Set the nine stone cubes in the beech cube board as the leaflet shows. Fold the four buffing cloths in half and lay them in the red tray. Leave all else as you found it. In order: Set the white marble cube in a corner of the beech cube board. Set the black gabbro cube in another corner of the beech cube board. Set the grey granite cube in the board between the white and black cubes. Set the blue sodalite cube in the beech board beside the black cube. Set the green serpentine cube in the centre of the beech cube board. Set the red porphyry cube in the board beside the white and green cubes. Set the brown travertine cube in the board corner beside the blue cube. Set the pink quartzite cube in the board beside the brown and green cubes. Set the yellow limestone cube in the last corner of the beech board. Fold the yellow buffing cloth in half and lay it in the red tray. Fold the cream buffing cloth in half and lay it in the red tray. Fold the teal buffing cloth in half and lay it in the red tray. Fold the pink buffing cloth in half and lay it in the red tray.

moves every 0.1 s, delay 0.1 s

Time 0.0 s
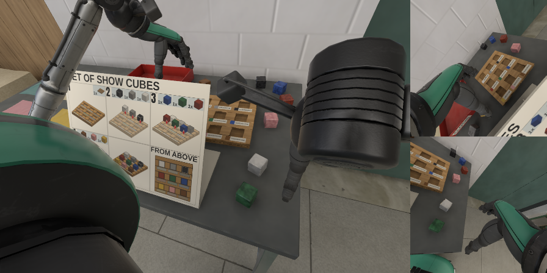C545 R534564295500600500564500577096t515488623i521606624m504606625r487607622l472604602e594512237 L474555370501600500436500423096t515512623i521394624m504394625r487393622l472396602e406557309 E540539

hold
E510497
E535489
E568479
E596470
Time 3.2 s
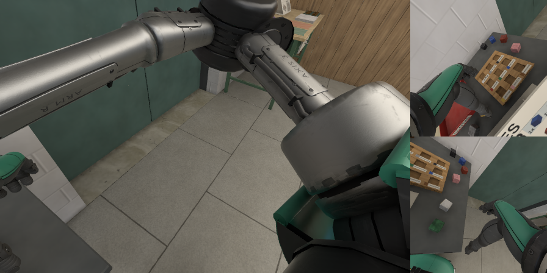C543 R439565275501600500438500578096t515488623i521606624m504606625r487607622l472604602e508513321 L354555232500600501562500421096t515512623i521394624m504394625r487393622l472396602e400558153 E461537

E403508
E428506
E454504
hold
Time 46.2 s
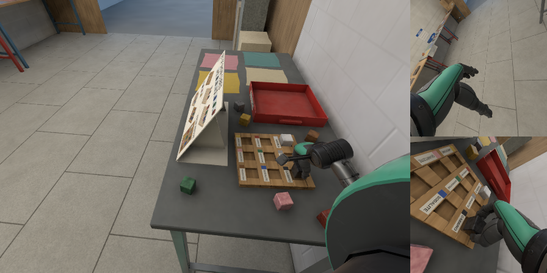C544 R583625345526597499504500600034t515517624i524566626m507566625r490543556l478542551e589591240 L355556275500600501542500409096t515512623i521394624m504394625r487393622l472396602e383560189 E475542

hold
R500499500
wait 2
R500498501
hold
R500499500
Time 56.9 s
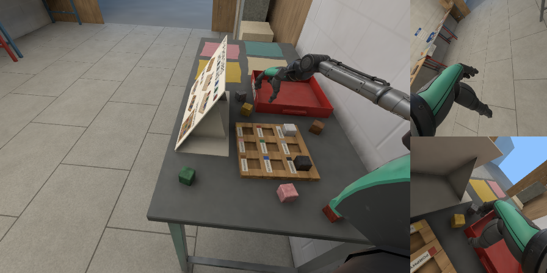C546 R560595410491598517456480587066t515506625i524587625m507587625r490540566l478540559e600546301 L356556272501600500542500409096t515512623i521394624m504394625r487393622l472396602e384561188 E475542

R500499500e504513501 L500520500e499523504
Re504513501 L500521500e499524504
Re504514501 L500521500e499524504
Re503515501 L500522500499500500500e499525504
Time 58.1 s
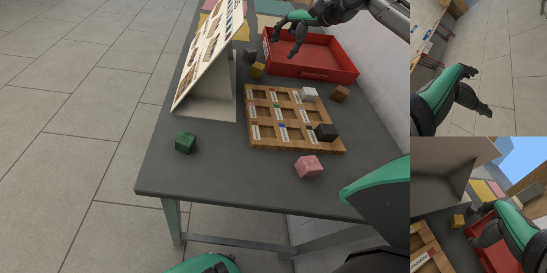C552 R566563399491598518456480588066t515506625i524587625m507587625r490540566l478540559e609533291 L362553262500600500541500409096t515512623i521394624m504394625r487393622l472396602e388562182 E475542

Re500517503 L500518499e497524505
R500500500e499519504 L500517499e496523506
Re499520505 L500515500e495522507
R499500500e498517505 L501513500e496519506
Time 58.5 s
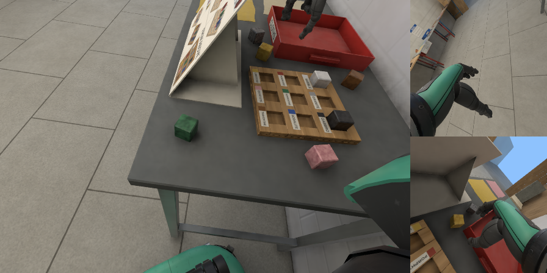C554 R569553394491598518457480588066t515506625i524587625m507587625r490540566l478540559e611530288 L363550259500600500541500409096t515512623i521394624m504394625r487393622l472396602e389563181 E475542

Re498514504 L501511500e498516504
R501500500e499511504 L500509499e499513503
Re499509503 L500509499e499512503
L500508500e499511502
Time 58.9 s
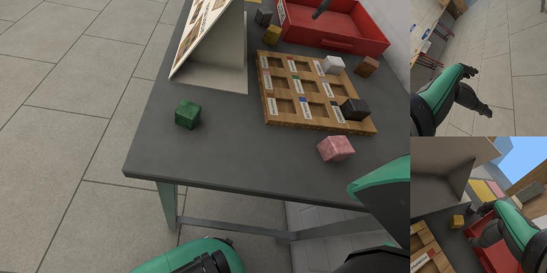C557 R571543389491598518457480588066t515506625i524587625m507587625r490540566l478540559e613526284 L365545255500600500540500408096t515512623i521394624m504394625r487393622l472396602e389560179 E475542

R499501501 L500505500e500508502
L500502499501500500500e500505501
Le501503500
hold
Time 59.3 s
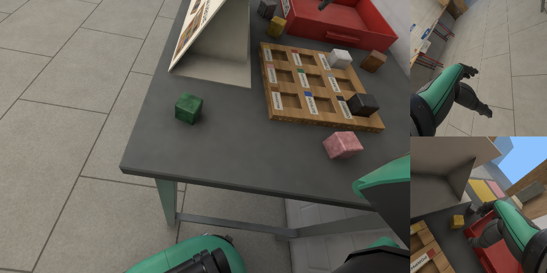C558 R572539388491598518458480588066t515506625i524587625m507587625r490540566l478540559e613525284 L366544254500600501540501408096t515512623i521394624m504394625r487393622l472396602e389559179 E475542

hold
hold
hold
R495501511
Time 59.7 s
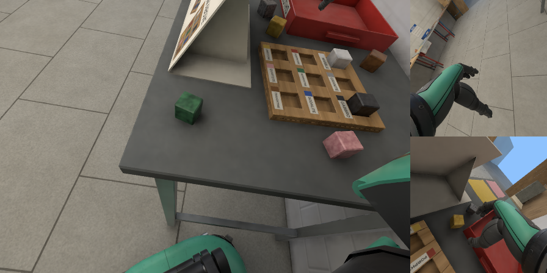C558 R572539388491598518458480588066t515506625i524587625m507587625r490540566l478540559e613526284 L366544254500600501540501408096t515512623i521394624m504394625r487393622l472396602e389560179 E475542

R490502523499500499500
R485506533
R482509538498500499500
R481511539
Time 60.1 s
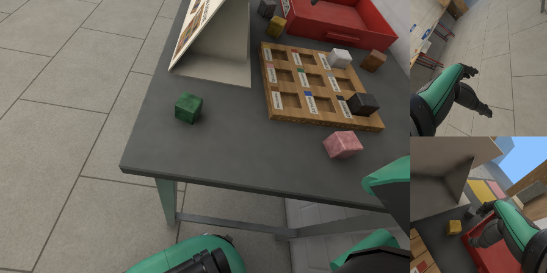C558 R569540397491598517457481588066t515506625i524587625m507587625r490540566l478540559e605532294 L366544254500600501540501408096t515512623i521394624m504394625r487393622l472396602e389560179 E475542

R481512539499499498500
R482516537499499498500
R483518535499500498500
R488517527
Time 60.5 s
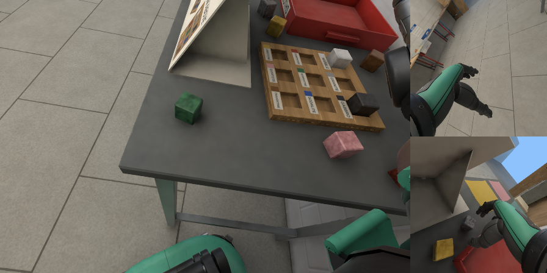C558 R562545411492599514456484588066t515506625i524587625m507587625r490540566l478540559e585532309 L366544254500600501540501408096t515512623i521394624m504394625r487393622l472396602e389560179 E475542

R492512518
R497507509
hold
R501500501500500500500
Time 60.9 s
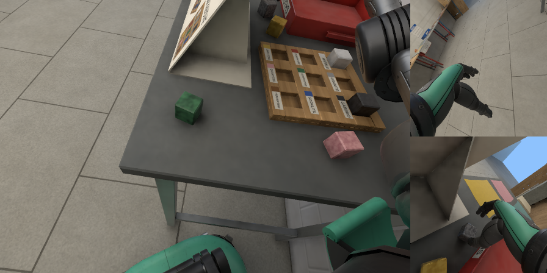C558 R557552421494599512456486589066t515506625i524587625m507587625r490540566l478540559e573528314 L366544254500600501540501408096t515512623i521394624m504394625r487393622l472396602e389560179 E475542

hold
R500500500
hold
R500501499
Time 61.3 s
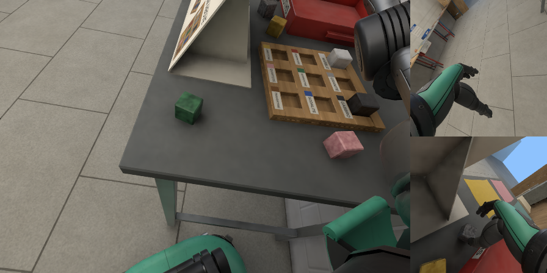C558 R556552422494599512456486589066t515506625i524587625m507587625r490540566l478540559e572527314 L366544254500600501540501408096t515512623i521394624m504394625r487393622l472396602e389560179 E475542

R500507499
R501514499
R502520499
R501523499
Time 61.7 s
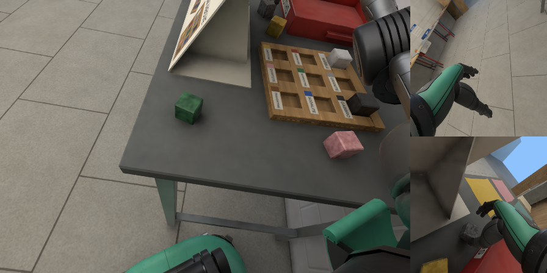C558 R557555422494599512456486589066t515506625i524587625m507587625r490540566l478540559e574530314 L366544254500600501540501408096t515512623i521394624m504394625r487393622l472396602e389560179 E475542

R501520499
R501514499
R501507499
hold
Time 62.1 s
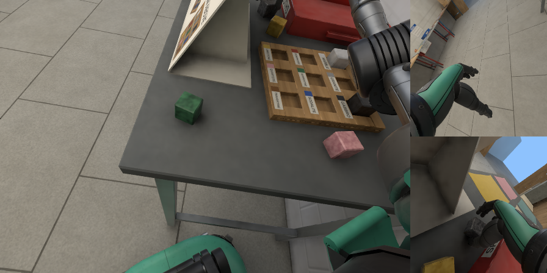C558 R557564421494599512456486589066t515506625i524587625m507587625r490540566l478540559e575534313 L366544254500600501540501408096t515512623i521394624m504394625r487393622l472396602e389560179 E475542

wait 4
R500499500
hold
hold
hold
Rt500504500i500494500m500495500
hold
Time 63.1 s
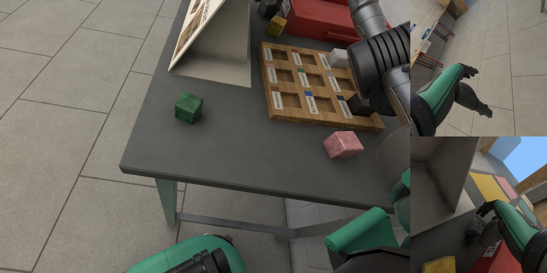C558 R557564421494599512456486589066t515506625i524587625m507587625r490540566l478540559e575535313 L366544254500600501540501408096t515512623i521394624m504394625r487393622l472396602e389560179 E475542

Rt500504500i500494500m500495500
Rt500504500i500495500m500495500
Rt500504500i500495500m500495500
Rt500504500i500495500m500495500
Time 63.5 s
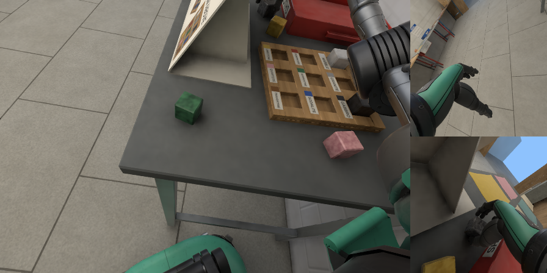C558 R557564421494599512456486589055t515511625i524580625m507581625r490540566l478540559e575535313 L366544254500600501540501408096t515512623i521394624m504394625r487393622l472396602e389560179 E475542

Rt500504500i500495500m500495500
Rt500499500i500495500m500495500
Ri500495500m500495500
Ri500495500m500495500
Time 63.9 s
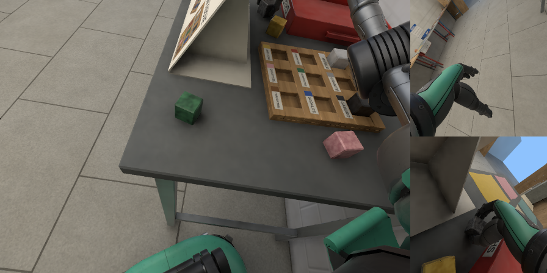C558 R557564421494599512456486589045t515514625i524573625m507575625r490540566l478540559e575535313 L366544254500600501540501408096t515512623i521394624m504394625r487393622l472396602e389560179 E475542

Ri500495500m500495500
Ri500495500m500495500
Ri500495500m500495500
Ri500495500m500495500
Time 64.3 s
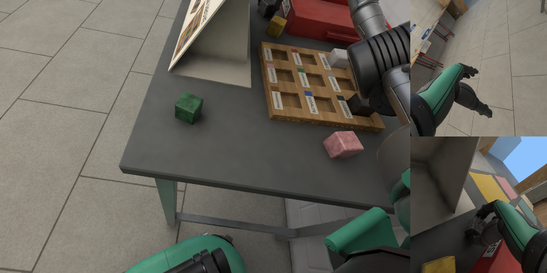C558 R557564421494599512456486589041t515512625i524568625m507569625r490540566l478540559e575535313 L366544254500600501540501408096t515512623i521394624m504394625r487393622l472396602e389560179 E475542

R500499499i500501500m500495500
Rm500497500
Rt500514498i499494498m499496498r500500499
Rt501526496i498488497m499492496r500500497l501500498
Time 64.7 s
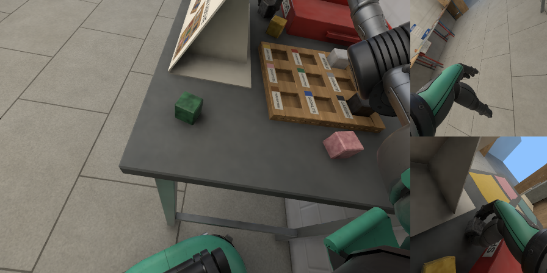C558 R557564421494599512456486589039t515511625i524566625m507564626r490540566l478540559e576535313 L366544254500600501540501408096t515512623i521394624m504394625r487393622l472396602e389560179 E475542

Rt502533493i498485496m499488494
Rt502531493m499487494r500500497l501500497
Rt503531493i498484495m499485494r500500497
Rl500500498
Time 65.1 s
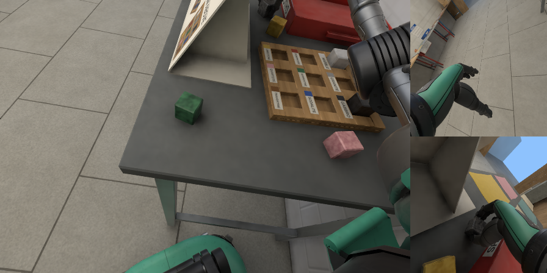C558 R557564421494599512456486589034t515515624i524564625m506564625r490540563l479540557e576535312 L366544254500600501540501408096t515512623i521394624m504394625r487393622l472396602e389560179 E475542

Rr500500497l500500498
hold
Rt503532492r500501497l500501498
R500494500
R500483500r500501498l500501498
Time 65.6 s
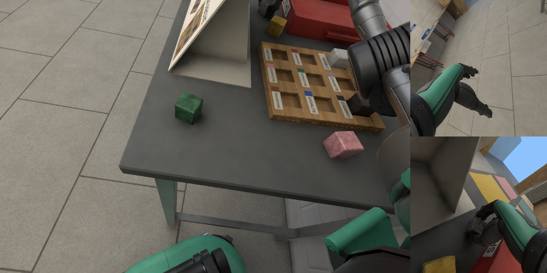C558 R557564421494599512456486589034t515515625i524564625m506564625r490540559l479540554e576535313 L366544254500600501540501408096t515512623i521394624m504394625r487393622l472396602e389560179 E475542

R500472500501501499500
R500466499
R503465493500502500500r499501499l500501499e508487498
R506468482500503500500
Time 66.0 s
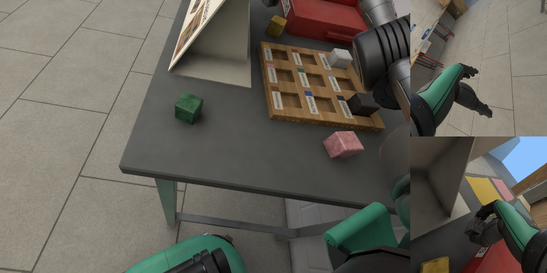C558 R557554421495599513457486589034t515515625i524564625m506564625r490541557l478541552e575530313 L366544254500600501540501408096t515512623i521394624m504394625r487393622l472396602e389560179 E475542

R509476472500504500500
R511483466500504500500
R513489464500504500500
R514493465499504501500
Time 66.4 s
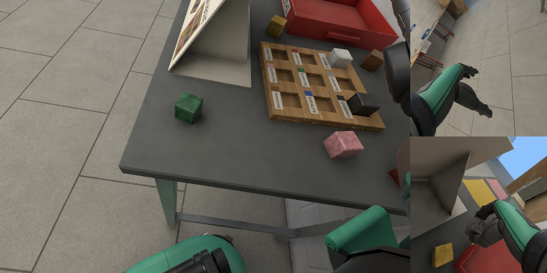C558 R561543411495599514462485591034t515515625i524564625m506564625r490542556l478542551e588532307 L366544254500600501540501408096t515512623i521394624m504394625r487393622l472396602e389560179 E475542

R515495465499505501500
R516495465499505500500
R518496464499504500500
R520497463500504501500
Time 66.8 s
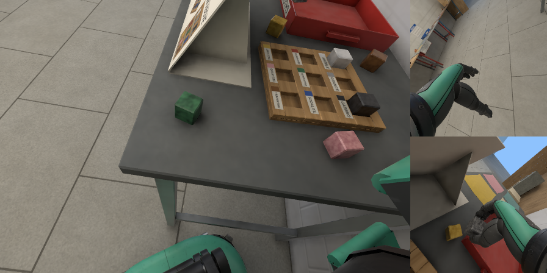C558 R567540395496599514468486594034t515515625i524564625m506564625r490542556l478542551e604532295 L366544254500600501540500408096t515512623i521394624m504394625r487393622l472396602e389560179 E475542

R518498467500504501500
R514498474499503500500
R508499484
R503499494
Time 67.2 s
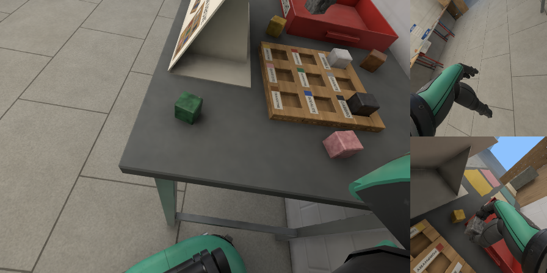C558 R574540382497599514474485595034t515515625i524564625m506564625r490542556l478542551e616521279 L366544254500600501540501408096t515512623i521394624m504394625r487393622l472396602e389560179 E475542

hold
hold
Ri497483494r500501499
R500499499
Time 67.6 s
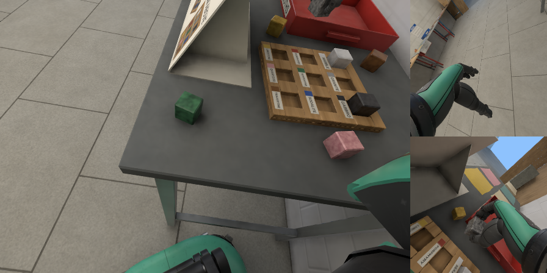C558 R575540380497599514474486595034t515515625i524564625m506564625r490542556l478542551e617519277 L366544254500600501540501408096t515512623i521394624m504394625r487393622l472396602e389560179 E475542

R500500500 L500497499
Re501497499 L500495499e500495500
Re501494498 L500493500e501493499
R501499499e501491497 L501492499e502491498
Re501491497 L501491499e502490498
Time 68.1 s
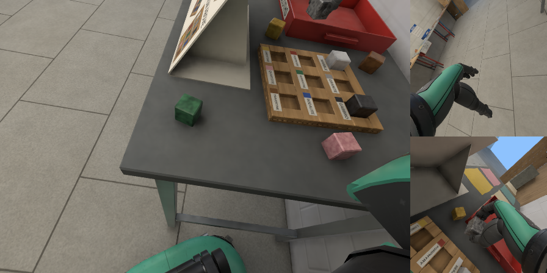C557 R575542381497599514473486595034t515515625i524564625m505564625r490543556l478542551e617520277 L366544254500600501540501408096t515512623i521394624m504394625r487393622l472396602e389560180 E475542

R500500499e501489497 L500489500e502487498
Re501488497 L500487500e502485497
Re501487497 L500486499e502484496
Re501486497 L500484499e502482496
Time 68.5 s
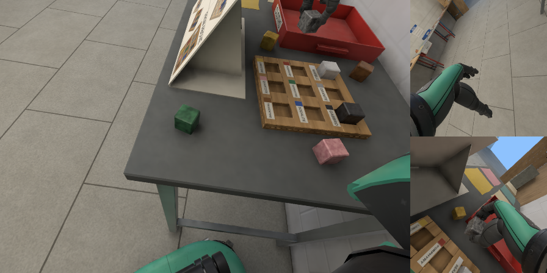C556 R573549384497599513473486595034t515515625i524564625m505564625r490543556l478542551e616522279 L365546256500600501540501408096t515512623i521394624m504394625r487393622l472396602e389561181 E475542

R500501500e501484497 L500483499e503480496
Re501484497 L500482500e503479496
R500500499e501484497 L500481500e503478496
R500500499e501483498 L500480500e503477496
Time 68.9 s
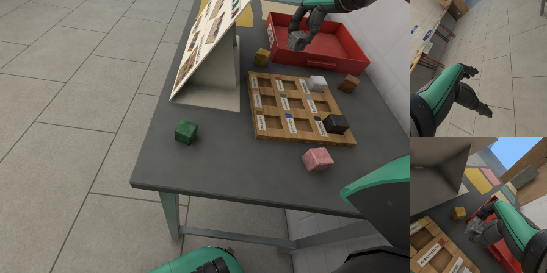C553 R570559389497599514473486595034t515515625i524564625m505564625r490543556l478542551e614526283 L363548260500600501541501409096t515512623i521394624m504394625r487393622l472396602e388562183 E475542

Re500483498 L500479500e503477496
Re500483498 L500479499e503476495
R500500499e500484498 L500479499e502476495
Re499485498 L500478500e501475496
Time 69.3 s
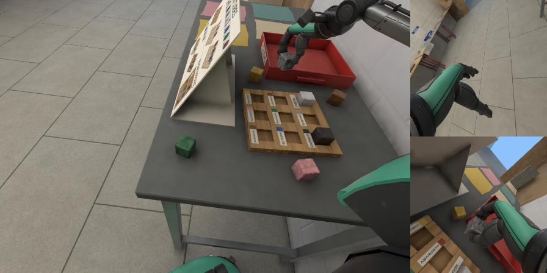C551 R568571394497599513472486595034t515515625i524564625m505564625r490543556l478542551e612530287 L361551264500600501541501409096t515512623i521394624m504394625r487393622l472396602e387563186 E475542

R500500499e499485499 L500478500e501476497
Re499485499 L500477500e501476497
Re498486499 L499477500e501476497
Re498486499 L499478500e501476497
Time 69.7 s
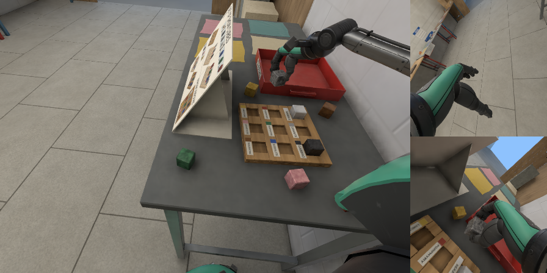C548 R565581398497599514472486595034t515515625i524564625m505564625r490543556l478542551e610534291 L359552267500600501541500409096t515512623i521394624m504394625r487393622l472396602e386563188 E475542

R500499499e498486499 L500478500e501476497
Re498486500 L500479500e501477497
Re497487500 L500479500e501478497
R500498500e497488500 L500481500e502479498
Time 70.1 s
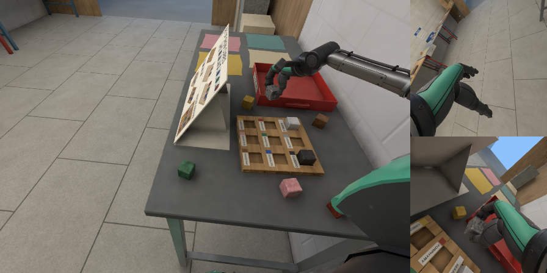C547 R564591401497599513472486595034t515515625i524564625m505564625r490543556l478542551e607537295 L357553270500600501542500409096t515512623i521394624m504394625r487393622l472396602e384561190 E475542

Re497487500 L500482500e502479497
Re497487500 L500483500e502480497
R500499499e497488500 L500484499e502482498
R499498499501499500500e496488500 L500485500e503483498
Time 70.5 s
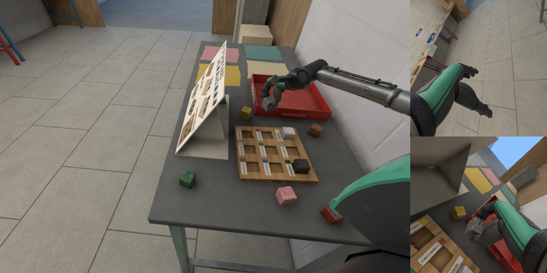C545 R562602404496599513472486595034t515515625i524564625m505564625r490543556l478542551e604543298 L356554274500600501542500409096t515512623i521394624m504394625r487393622l472396602e384563192 E475542

Re497490500 L500487500e502484498
Re497492501 L500488500e501487499
Re498495501 L500491500e500490500
Re498495500 L499491500e500491499
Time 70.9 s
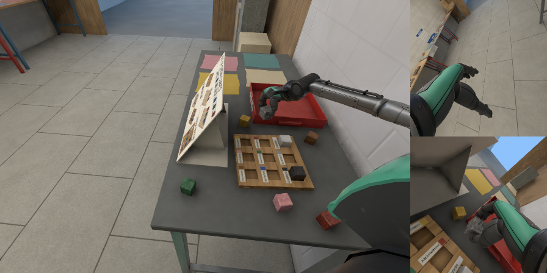C544 R561610406496599514471486595034t515515625i524564625m505564625r490543556l478542551e601547300 L355557276500600501542500409096t515512623i521394624m504394625r487393622l472396602e384564193 E475542

L499493500e500492499
R500497500 L500494499
hold
hold
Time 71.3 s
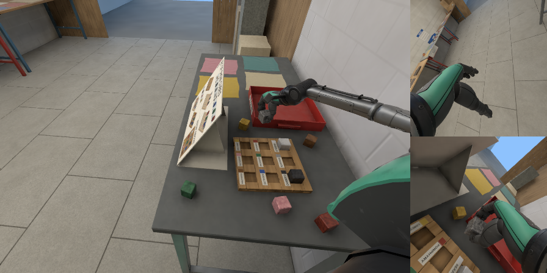C543 R561613407496599514471486595034t515515625i524564625m505564625r490543556l478542551e600548301 L354557276500600501542500409096t515512623i521394624m504394625r487393622l472396602e383564193 E475542

hold
hold
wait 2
Re499505498
R499498500e498512497 L500499500
